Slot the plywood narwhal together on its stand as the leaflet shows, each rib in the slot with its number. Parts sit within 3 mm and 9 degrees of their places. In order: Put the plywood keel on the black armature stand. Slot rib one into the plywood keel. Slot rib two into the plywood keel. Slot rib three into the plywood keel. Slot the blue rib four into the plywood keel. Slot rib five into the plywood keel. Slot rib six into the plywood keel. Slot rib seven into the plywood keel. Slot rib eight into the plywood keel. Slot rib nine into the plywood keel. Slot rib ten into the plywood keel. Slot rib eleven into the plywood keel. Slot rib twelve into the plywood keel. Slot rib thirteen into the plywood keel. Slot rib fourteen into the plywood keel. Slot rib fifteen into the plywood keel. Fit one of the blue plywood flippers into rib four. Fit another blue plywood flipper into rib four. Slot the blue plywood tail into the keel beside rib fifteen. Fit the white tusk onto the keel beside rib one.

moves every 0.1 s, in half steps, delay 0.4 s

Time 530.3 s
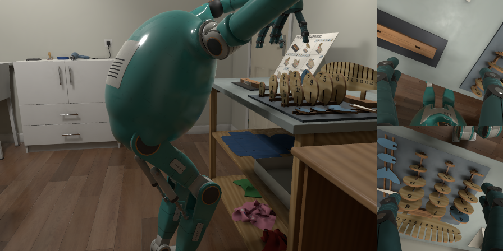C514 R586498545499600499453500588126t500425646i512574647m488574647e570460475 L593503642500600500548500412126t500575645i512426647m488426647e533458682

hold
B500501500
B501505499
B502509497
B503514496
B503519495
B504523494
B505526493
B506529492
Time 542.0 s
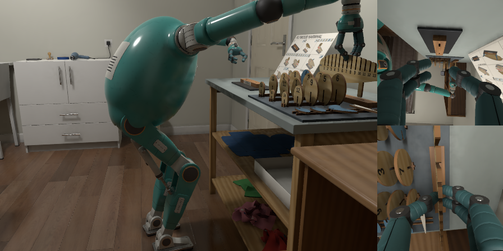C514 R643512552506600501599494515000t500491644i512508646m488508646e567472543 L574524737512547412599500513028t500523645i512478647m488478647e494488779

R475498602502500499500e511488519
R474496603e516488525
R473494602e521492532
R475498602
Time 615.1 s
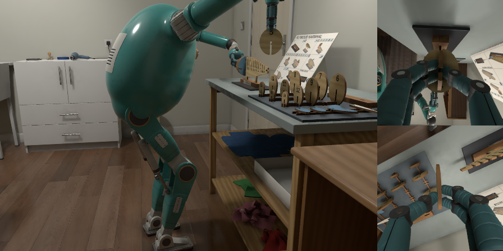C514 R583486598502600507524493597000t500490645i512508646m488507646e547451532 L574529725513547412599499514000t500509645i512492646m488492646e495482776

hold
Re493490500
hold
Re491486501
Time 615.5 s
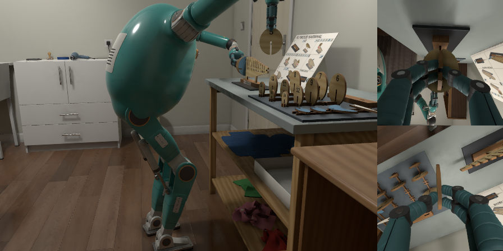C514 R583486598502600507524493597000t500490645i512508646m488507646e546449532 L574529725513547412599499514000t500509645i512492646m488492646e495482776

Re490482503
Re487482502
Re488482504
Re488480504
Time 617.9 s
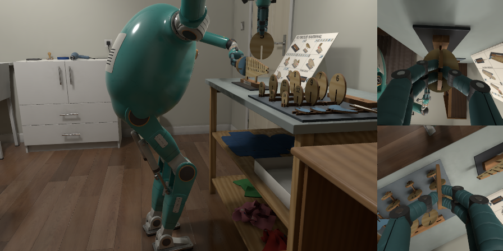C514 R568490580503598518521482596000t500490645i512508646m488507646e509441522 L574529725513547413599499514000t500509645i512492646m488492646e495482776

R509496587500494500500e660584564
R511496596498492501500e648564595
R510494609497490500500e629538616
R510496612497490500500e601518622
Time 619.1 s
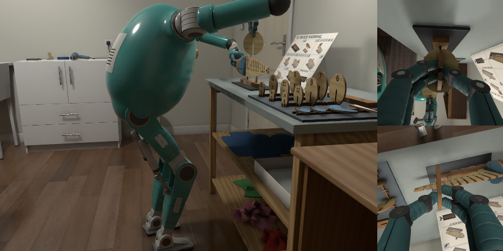C514 R575488647500600510498490599000t500490645i512508646m488507646e582463575 L574529725513547412599499514000t500509645i512492646m488492646e495482776

R512498608499490498500
R508498603499490498500
R506508592500492500500
R501512566t500519490i500484493m500483492
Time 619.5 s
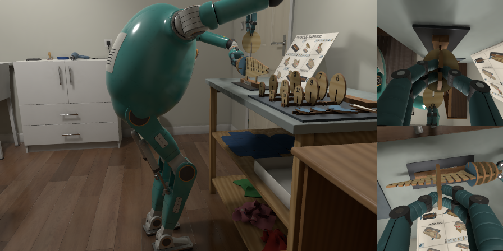C514 R577487668500600508492492599000t500490645i512508646m488507646e582454591 L574529725513547412599499514000t500509645i512492646m488492646e495481776

R498512538
R499508518502500499500
hold
hold
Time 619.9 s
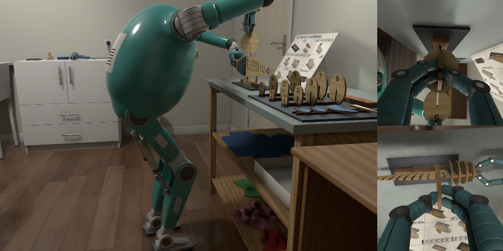C514 R578488689499600506486494599000t500490645i512508646m488507646e578452613 L574529725513547412599499514000t500509645i512492646m488492646e495482776

hold
R500504497501496502500
R500510497502494503500
R499516498501496502500
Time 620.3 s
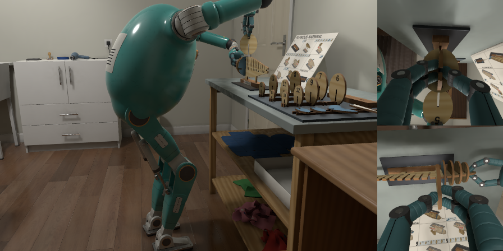C514 R578489693500600506486494599000t500490645i512508646m488507646e577453618 L574529725513547412599499514000t500509645i512492646m488492646e495482776

R499520498
R500534500
R502546499
R502554499e509520491
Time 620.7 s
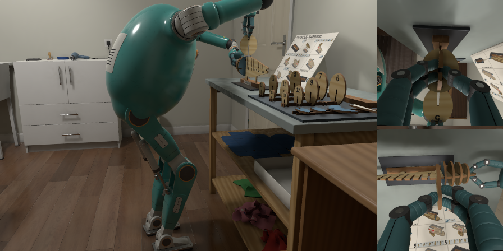C514 R578491692499600507483492598000t500490645i512508646m488507646e578454617 L574529725513547412599499514000t500509645i512492646m488492646e495482776

R502552499e508522494
R502544499e508524497
R500540500e506522495
R502532499e505516496
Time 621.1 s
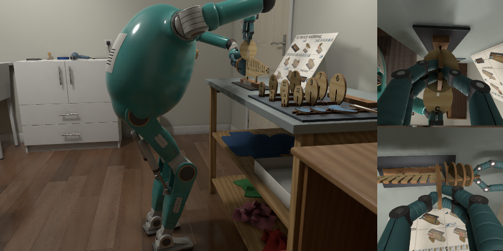C514 R578498692499600507483492598000t500490645i512508646m488507646e579458616 L574529725513547412599499514000t500509645i512492646m488492646e495482776

R502526499e503512498
R502522499
hold
hold
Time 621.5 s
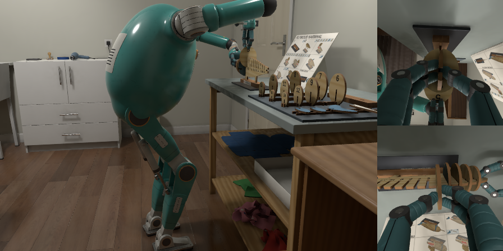C514 R578506692499600508483492598000t500491644i512508646m488507646e581462615 L574529725513547412599499514000t500509645i512492646m488492646e495482776

hold
Rt500515493i500488494m500487494
Rt500505498i500496498m500496498
Rt500499500i500501500m500501500
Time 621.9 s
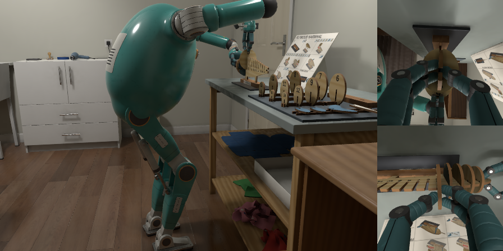C514 R578509692499600508483492598000t500490645i512508646m488507646e581463614 L574529725513547412599499514000t500509645i512492646m488492646e495482776

Rt500498500i500502500m500502500
Rt500498500i500502500m500502500
hold
R500496500t500497500i500503500m500503500
R500476500506502501500t500496500i500505500m500506500
R501456504513504501500
R498466514513504501500
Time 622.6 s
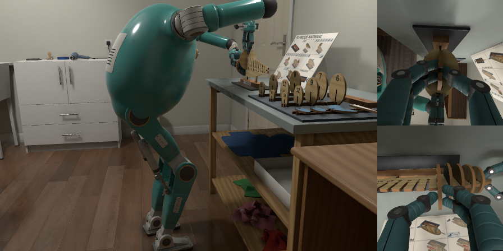C514 R578509692499600507483492598005t500488645i512511646m488510647e581463614 L574529725513547412599499514000t500509645i512492646m488492646e495482776

R494488522508502501500t500499500
R496502518506502501500
R499508506
R502516499
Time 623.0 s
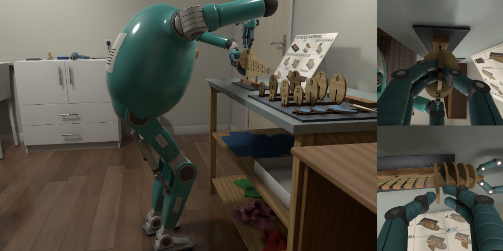C514 R578503693499599513485487598014t500484645i512515646m488515647e581462613 L574529725513547412599499514000t500509645i512492646m488492646e495481776

R502522499
R500530500t500499501
R500538500t500498501
R500540500t500497502
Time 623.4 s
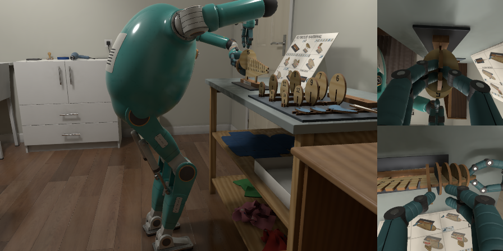C514 R578504696498599516486484598015t500484645i512516646m488516647e581462613 L574529725513547412599499514000t500509645i512492646m488492646e495482776

R503538500t500496502
R502532499
R500522497t500496502e502504493
R500514497t500495502
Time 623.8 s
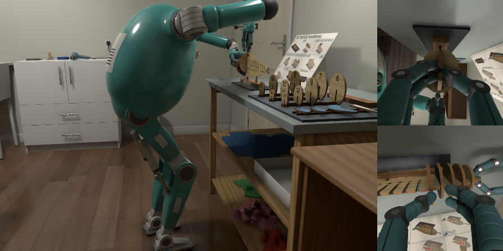C514 R578510696498599516486484598013t500485644i512516646m488516647e582465613 L574529725513547412599499514000t500509645i512492646m488492646e495482776

hold
Rt500493502
Rt500492503
R502510499
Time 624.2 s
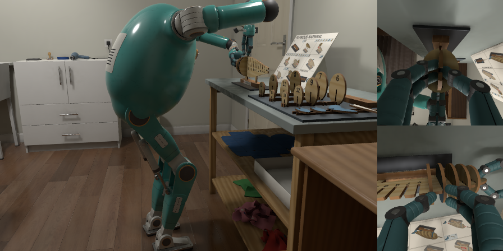C514 R578514696499599517486483598013t500486644i512516646m488516647e582467612 L574529725513547412599499514000t500509645i512492646m488492646e495482776

R502494493498506501500t500491503
R506478481498512501500t500491503
R516476447500520500500t500497501
R525486412498528501500t500503499
R531500396500530503500t500505498
R533504392498528501500e503496396
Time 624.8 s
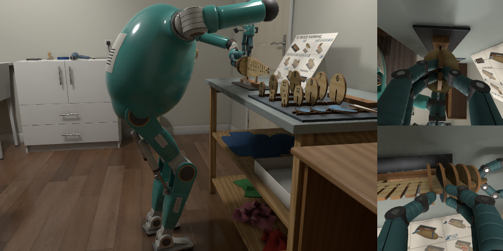C514 R578513695498599516488484598017t500482646i512516646m488516647e582467612 L574529725513546412599499514000t500509645i512492646m488492646e495482776

R531506393497528502500e495492395
R531506393497528502500t500501500
R531506393498528501500
R531504393498530501500
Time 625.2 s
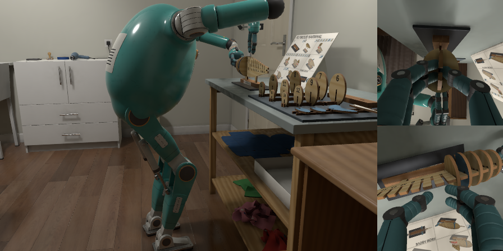C514 R584510676501599516509484598017t500481646i512516646m488516647e584465590 L574529725513547412599499514000t500509645i512492646m488492646e495482776

R531506393497530502500
R533506392497528502500
R531506393498528501500
R531506393498528501500e450488418
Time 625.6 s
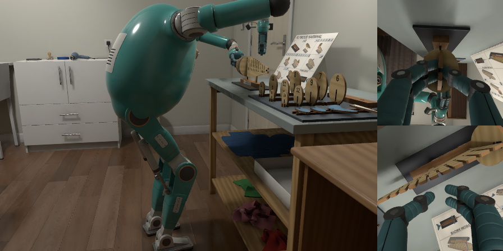C514 R589511655503599514527485595016t500483645i512516646m488516647e582465573 L574529725513547412599499514000t500509645i512492646m488492646e495482776

R531506393497528502500e447486424
R531506393497528502500e447488434
R532506395498528501500
R531506393498528501500
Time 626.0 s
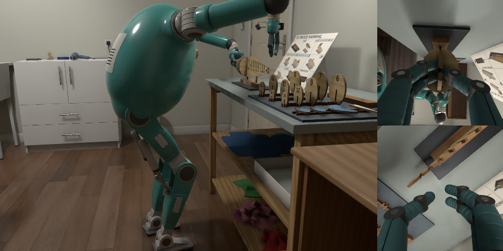C514 R597513629505599512550487586016t500483645i512516646m488516647e571464549 L574529725513547412599499514000t500509645i512492646m488492646e495482776

R531504393497528500500
R533506392496528501500
R533506392497528502500
R531506393498530501500
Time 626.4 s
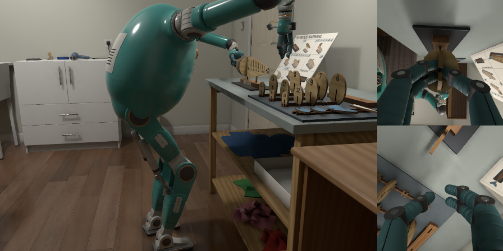C514 R604514606506599510567489573016t500483645i512516646m488516647e559462535 L574529725513547412599499514000t500509645i512492646m488492646e495482776

R531506393498530501500
R531504393498528501500
R533504392498528501500
R531506393497528500500
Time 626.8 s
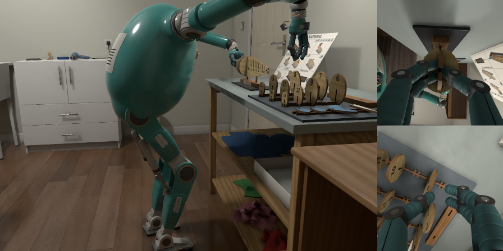C514 R611515582507600507581491558016t500483645i512516646m488516647e549460528 L574529725513547412599499514000t500509645i512492646m488492646e495482776

R531506393496528501500
R532506395497528502500
R530508402498528501500
R526510414497524500500
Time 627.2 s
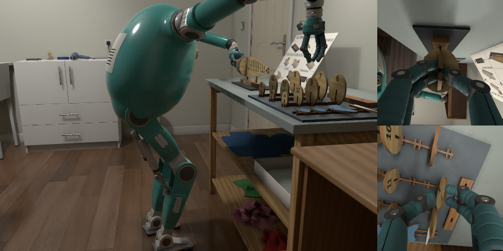C514 R617516559507600505592492539016t500483645i512516646m488516647e545458525 L574529725513547412599499514000t500509645i512492646m488492646e495482776

R518514443497514500500
R509520469
R503514488
hold
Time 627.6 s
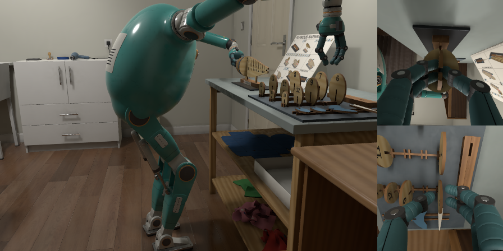C514 R623517539506600502598494521016t500483645i512516646m488516647e546459525 L574529725513547412599499514000t500509645i512492646m488492646e495482776

R500500500
hold
R500502500
R500516500500502500500
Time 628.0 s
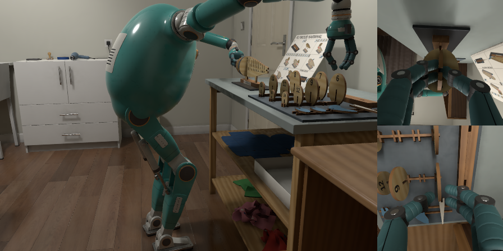C514 R625521530506600501599494515016t500483645i512516646m488516647e547461526 L574529725513547412599499514000t500509645i512492646m488492646e495482776

R500528500t500503500i500498500m500497500
R501528502502502499500t500504499i500498499m500497499
R501522502t500503500i500497500m500497500
R499514498500500500500t500505500i500496500m500495500
R500508500
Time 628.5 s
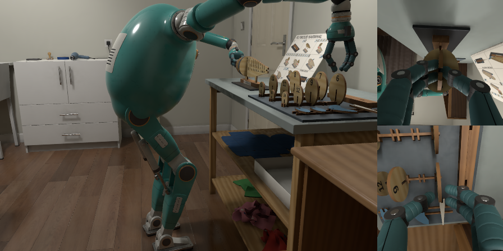C514 R625524530506600501599494514015t500483645i512516646m488516647e547461526 L574529725513547412599499514000t500509645i512492646m488492646e495482776

Rt500504500i500496500m500495500
Rt500505500i500495500m500495500
Rt500499500m500498500
Rt500505498i500497499m500496499
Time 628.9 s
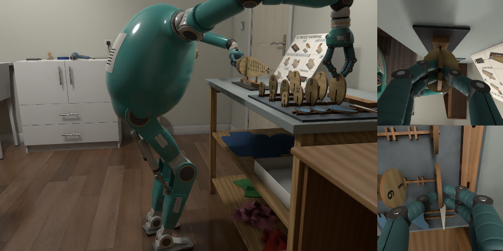C514 R625527530507600501599493514008t500488645i512513646m488512647e547462526 L574529725513547412599499514000t500509645i512492646m488492646e495482776

R500498500t500513493i500491495m500490495
R500484500t500521488i500486493m500485492
R500462500500498500500t500522488i500485493m500484492
R498432501500488500500i500485493m500484492
